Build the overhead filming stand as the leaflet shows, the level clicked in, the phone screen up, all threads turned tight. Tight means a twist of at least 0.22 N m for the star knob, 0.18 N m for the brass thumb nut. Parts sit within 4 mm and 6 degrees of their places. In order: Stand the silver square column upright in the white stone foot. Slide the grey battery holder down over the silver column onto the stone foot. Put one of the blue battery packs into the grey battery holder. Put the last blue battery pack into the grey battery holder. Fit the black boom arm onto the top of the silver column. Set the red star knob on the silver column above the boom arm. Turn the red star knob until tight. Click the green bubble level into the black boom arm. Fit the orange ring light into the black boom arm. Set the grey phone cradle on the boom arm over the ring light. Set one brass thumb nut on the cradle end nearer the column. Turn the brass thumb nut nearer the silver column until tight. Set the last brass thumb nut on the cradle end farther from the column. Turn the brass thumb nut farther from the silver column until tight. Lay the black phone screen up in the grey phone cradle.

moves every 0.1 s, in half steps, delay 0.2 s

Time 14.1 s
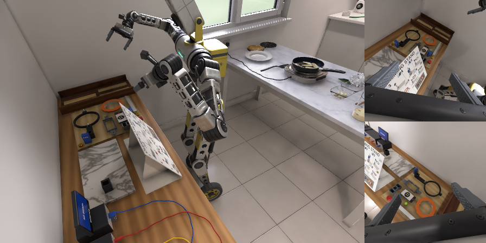C540 R390600562454555430412459525110e471596638 L456602440443559556566492575110e525629392

E404541
E388548
E392546
E416536
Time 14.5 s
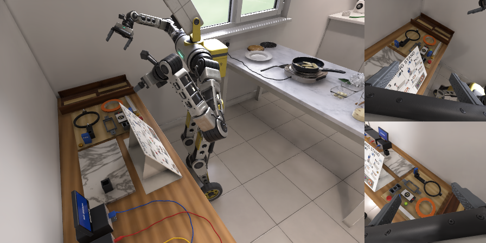C540 R390600562454555430412459525110e471596638 L456602440443559556566492575110e525629392

hold
hold
hold
hold
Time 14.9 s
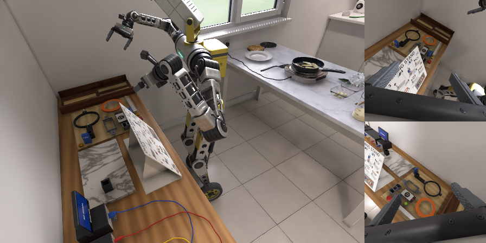C540 R390600562454555430412459525110e471596638 L456602440443559556566492575110e525629392

hold
hold
hold
R487514498501494496500
R472532496502488493500
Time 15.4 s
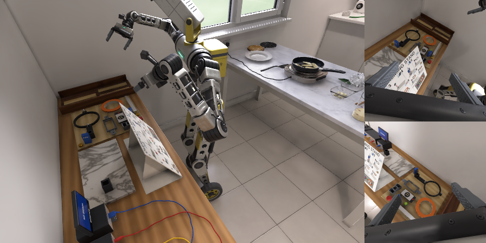C540 R390600562454555430412459525110e471596638 L456602440443559556566492575110e525629392

R454556494503480489500
R446572494505474484500
R448588494507468481500
R456596495505466482460
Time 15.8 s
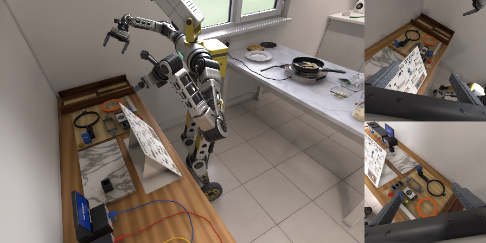C540 R383608562466559427407465515110e463600636 L456602440443559556566492575110e525629392

R471602495505466484460
R484606497506466486460
R499612496506468486468
R508614498506470486500
